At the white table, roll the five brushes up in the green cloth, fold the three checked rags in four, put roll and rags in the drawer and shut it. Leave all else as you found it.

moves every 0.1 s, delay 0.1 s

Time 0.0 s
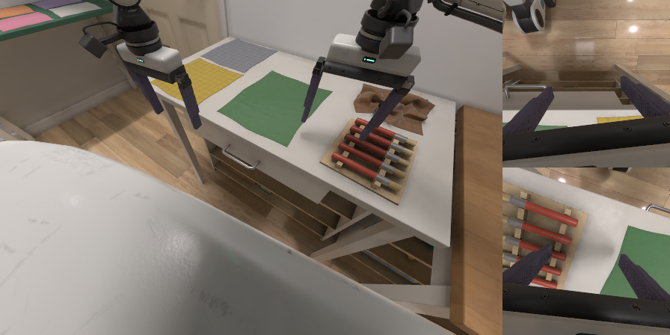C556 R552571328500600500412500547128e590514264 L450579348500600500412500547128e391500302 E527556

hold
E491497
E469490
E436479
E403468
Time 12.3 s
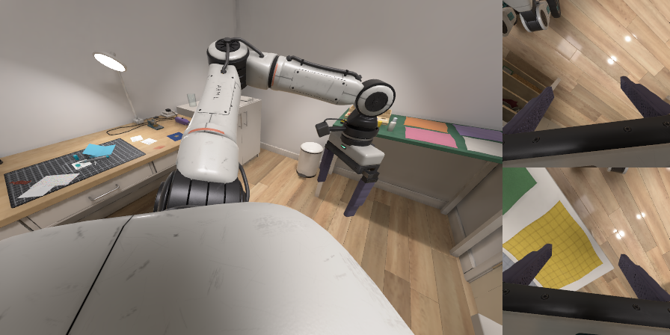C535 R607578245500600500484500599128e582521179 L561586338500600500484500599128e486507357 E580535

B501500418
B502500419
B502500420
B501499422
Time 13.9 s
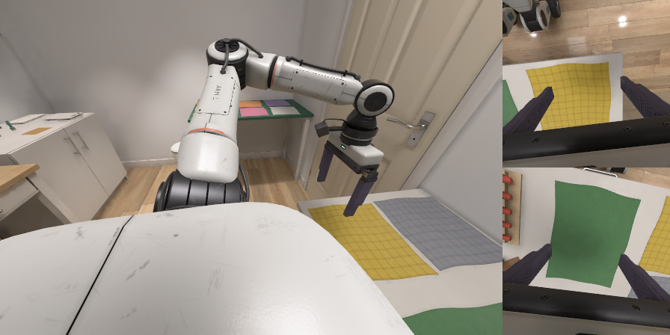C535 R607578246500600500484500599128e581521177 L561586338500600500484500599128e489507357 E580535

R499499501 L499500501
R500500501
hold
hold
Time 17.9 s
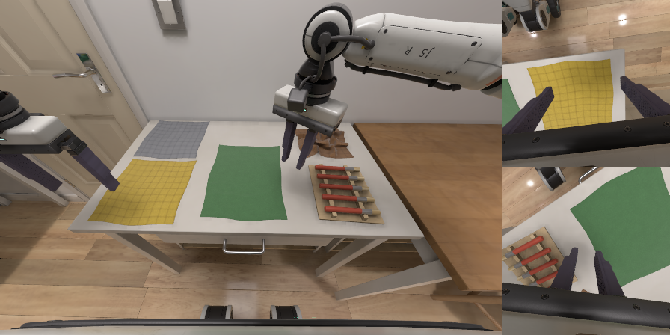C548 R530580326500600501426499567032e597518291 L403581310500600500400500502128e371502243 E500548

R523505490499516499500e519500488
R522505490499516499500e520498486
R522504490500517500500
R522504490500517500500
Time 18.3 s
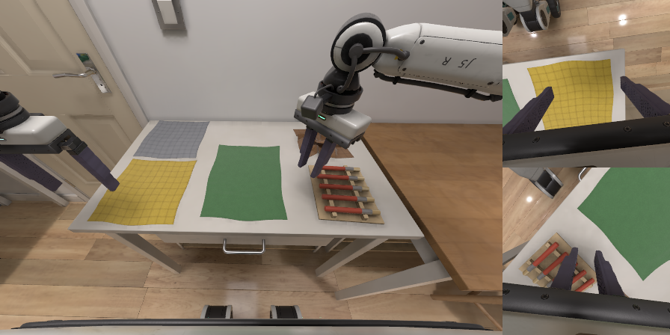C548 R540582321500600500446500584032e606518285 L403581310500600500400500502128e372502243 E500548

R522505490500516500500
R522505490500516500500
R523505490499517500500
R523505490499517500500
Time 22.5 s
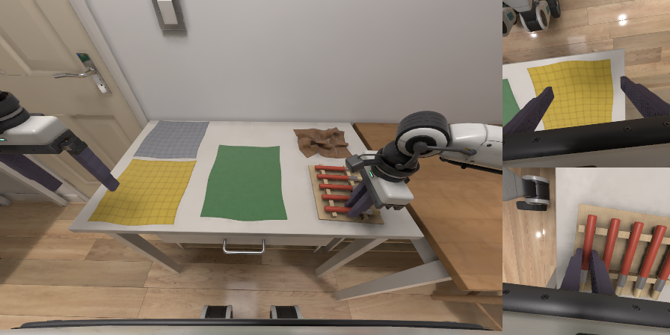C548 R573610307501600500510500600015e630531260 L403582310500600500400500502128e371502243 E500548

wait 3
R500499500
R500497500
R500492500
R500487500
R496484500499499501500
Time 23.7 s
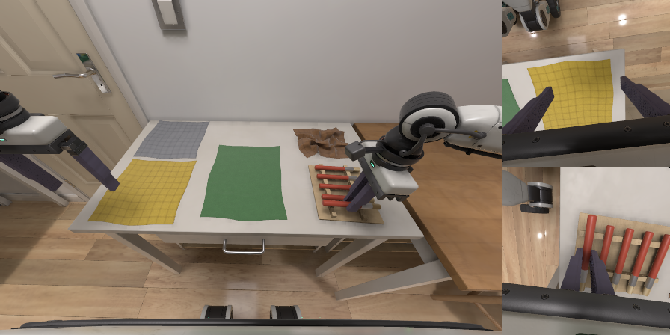C548 R565601307500600499509501600015e626528267 L403581310500600500400500502128e371502243 E500548

R454499504500499500500e472492535
R453500504
R453500504500499501500
R453500504500498501500
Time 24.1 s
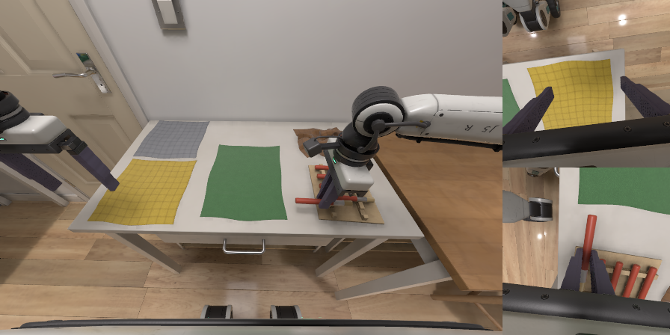C548 R545601309501600499507501600015e612525283 L403581310500600500400500502128e372502243 E500548

R453500504
R453500504
R453500504501499501500
R453500503501498501500
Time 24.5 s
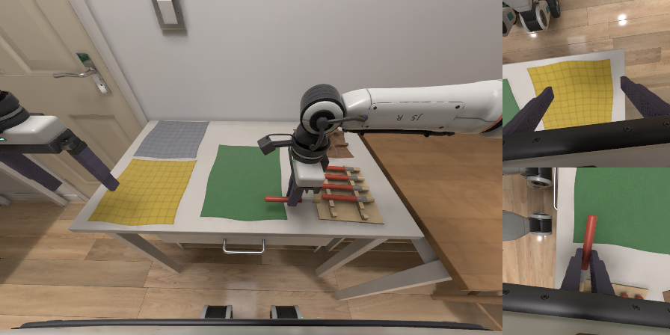C548 R524601311500600499506501600015e594525294 L403581310500600500400500502128e372502243 E500548

R454500503e456498516
R456502504e459497512
R460505503500499501500e463501509
R469509502e471506506
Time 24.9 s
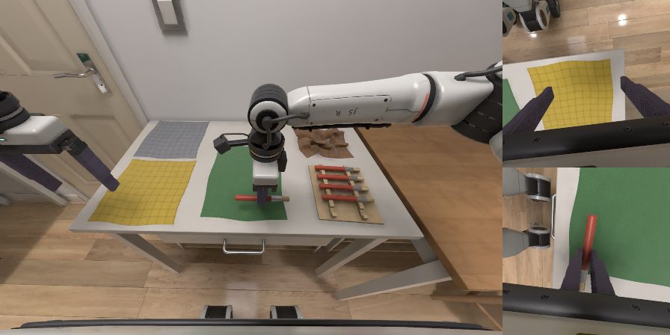C548 R506601313500600499504501600015e580524299 L403581310500600500400500502128e372502243 E500548

R478513501e480508504
R487515501e486510503
R494515500
R498514500
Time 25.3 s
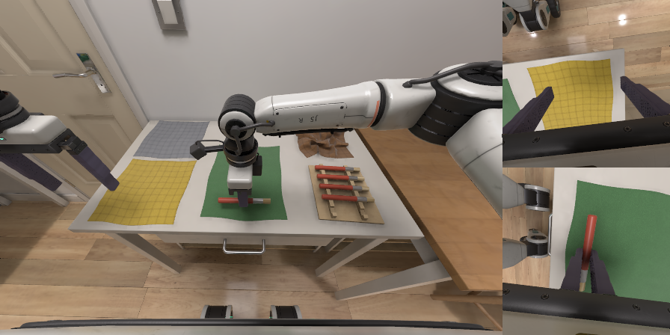C548 R496607313500600499503501600015e569528302 L403581310500600500400500502128e372502243 E500548

R500511500
R500507501
hold
hold
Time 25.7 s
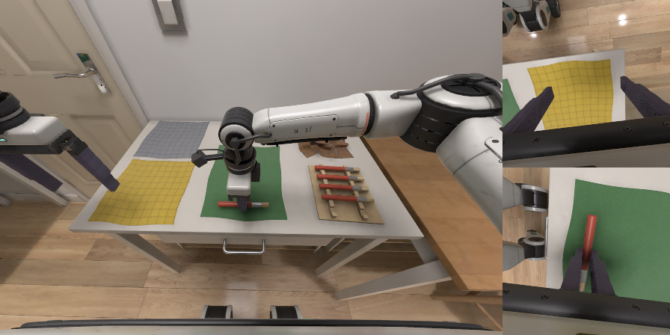C548 R495612314499600499503501600015e569531302 L403582310500600500400500502128e371502243 E500548

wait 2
R501501500
R501502500
hold
R500501500
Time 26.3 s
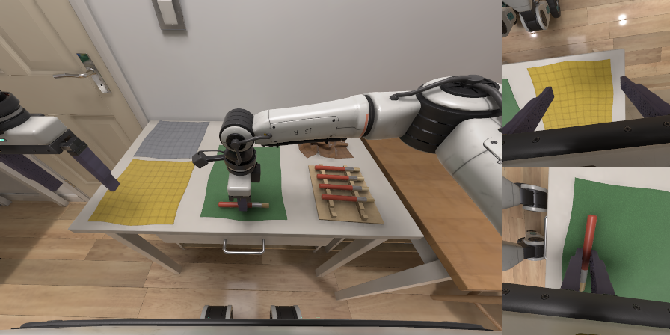C548 R496612314499600499503501600015e569531302 L403582310500600500400500502128e371502243 E500548

R499501500
R499502500
hold
R500501500
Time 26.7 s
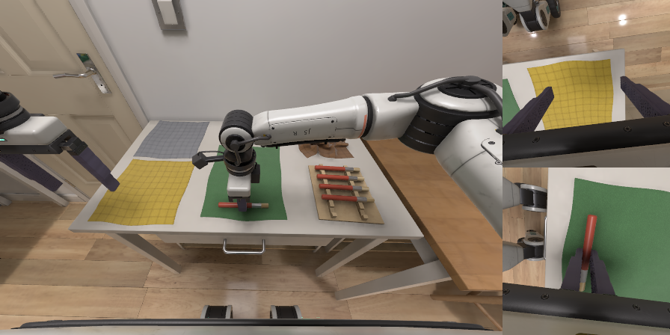C548 R495613314500600499503501600015e568531302 L403582310500600500400500502128e372502243 E500548

R501502500
hold
R500503500500500500500
hold
R500500501
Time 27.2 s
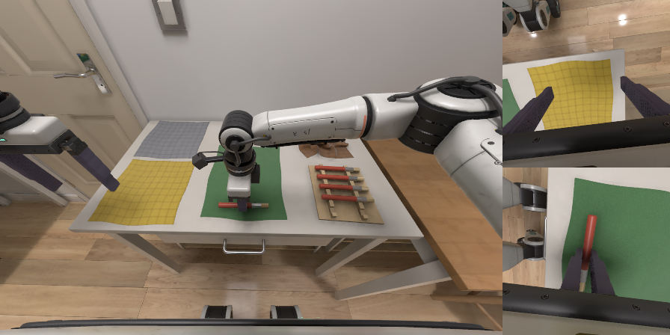C548 R495613314500600499503501600015e568531302 L403582310500600500400500502128e371502243 E500548

R501500501
hold
hold
hold
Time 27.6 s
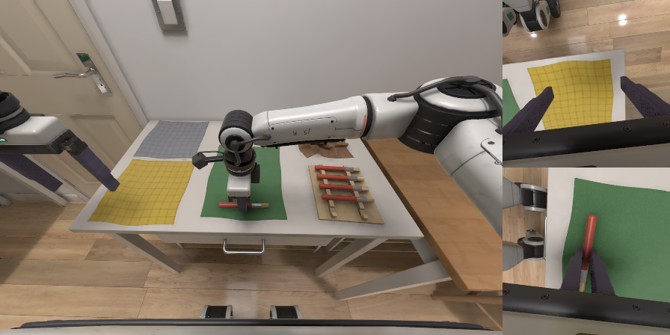C548 R495613314500600499503501600015e568531302 L403582310500600500400500502128e371502243 E500548

hold
R500500500500500500517
hold
hold
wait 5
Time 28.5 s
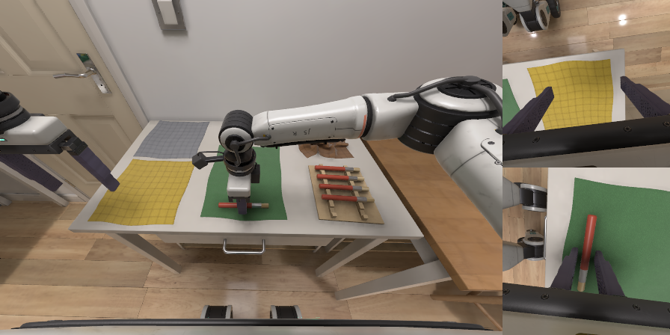C548 R495613314500600499503501600032e568531302 L403582310500600500400500502128e371502243 E500548

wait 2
R500499500
R500497500
R500491500
R500486499
R502482500501500500500
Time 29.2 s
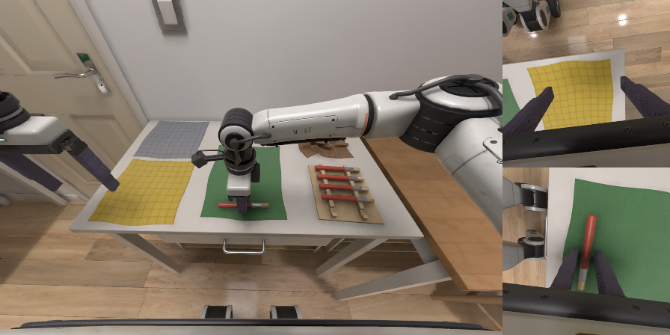C548 R495611314500600499503501600032e569530302 L403582310500600500400500502128e371502243 E500548

R505480501
R514483500
R524488501
R535493502500501500500
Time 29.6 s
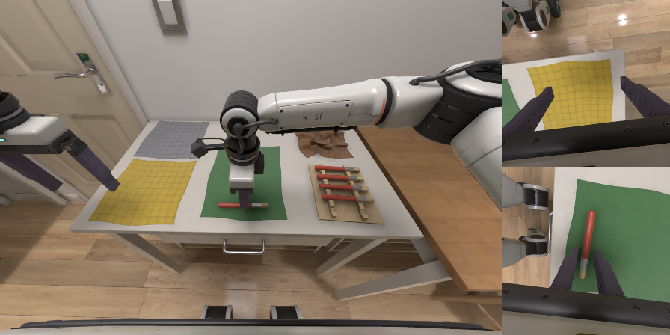C548 R499603314500600500503500600032e572526301 L403582310500600500400500502128e372502243 E500548

R542497503
R546499503500501499500
R546499502
R546499502499501500500
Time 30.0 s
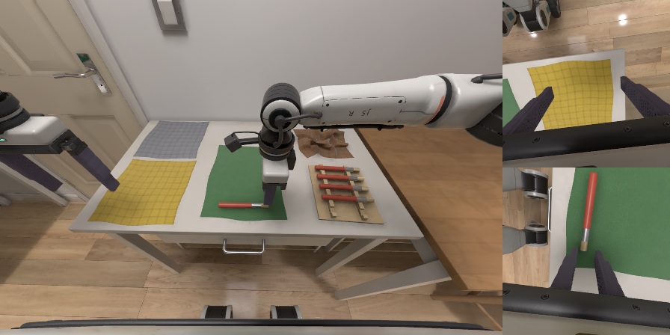C548 R516601314500600501505499600032e589525297 L403582310500600500400500502128e371503243 E500548

R546499503
R546499503500501499500e535498478
R546499502500502499500e533498476
R546499502e532501474
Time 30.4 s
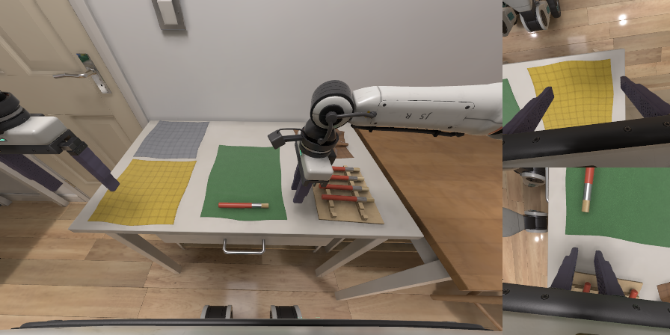C548 R536601315499600501506499600032e606525287 L403582310500600500400500502128e371503243 E500548

R546499503e530502473
R546499503500501499500
R545500502
R540502502500501499500
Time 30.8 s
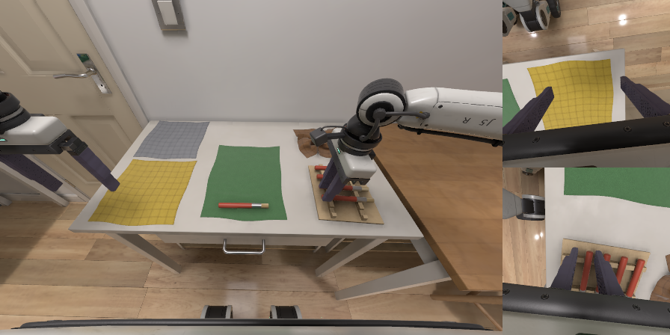C548 R559600316500600501508500600032e622527271 L403582310500600500400500502128e371503243 E500548

R534505502
R524509501
R515512500
R507513500
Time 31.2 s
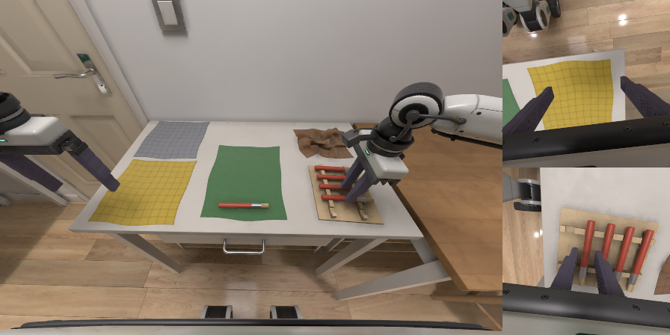C548 R572603316500600500509500600032e627529265 L403582310500600500400500502128e371503243 E500548

R503513500
R501512500
R500510500
R500506500
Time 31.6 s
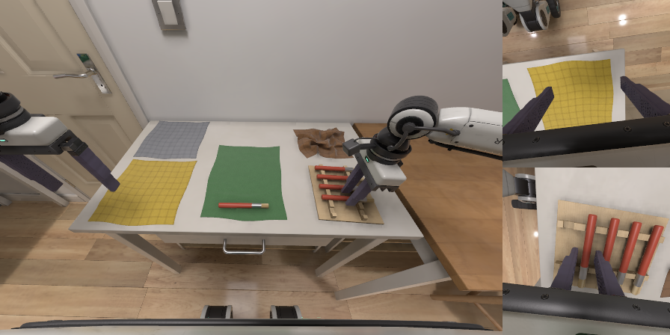C548 R574609316500600500509500600032e627531265 L403582310500600500400500502128e371503243 E500548

R500503500
hold
hold
hold
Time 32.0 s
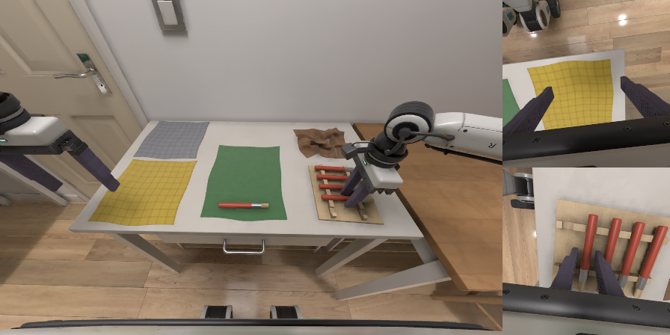C548 R574610316500600500509500600032e627532265 L403582310500600500400500502128e371503243 E500548

R499500501500501500494
hold
R500500500
hold
hold
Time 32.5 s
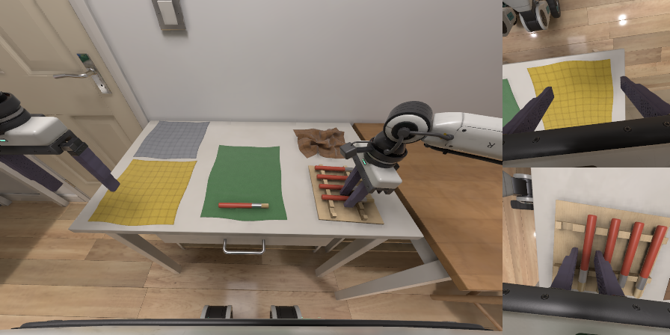C548 R574610316500600500510500600029e627532265 L403582310500600500400500502128e371503243 E500548

R500500500500499500494
hold
R500500500500500500494
hold
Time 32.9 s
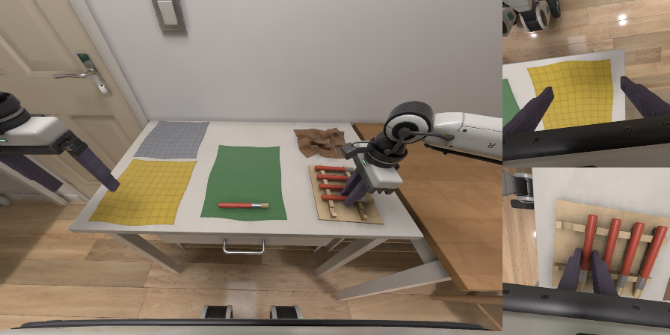C548 R574610316500600500509500600020e627532265 L403582310500600500400500502128e371503243 E500548

R500500500500500500494
hold
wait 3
R500499500
R500497500
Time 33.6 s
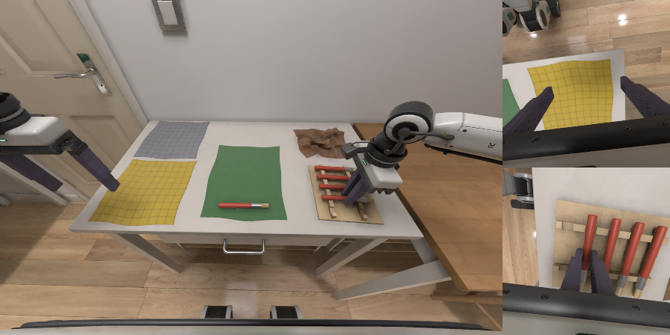C548 R574610316500600500509500600015e627532265 L403582310500600500400500502128e371503243 E500548

R500492500
R499488500
R497485500499501501500
R493484500
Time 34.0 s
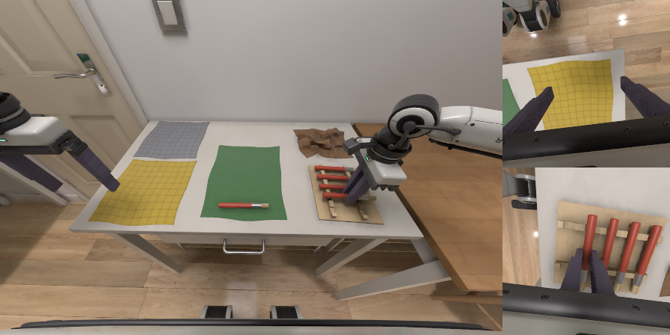C548 R573606316500600500509500600015e627531264 L403582310500600500400500502128e371503243 E500548

R482487501500500500500e491491512
R471492501e485491520
R463497501500499500500e480493525
R458499502
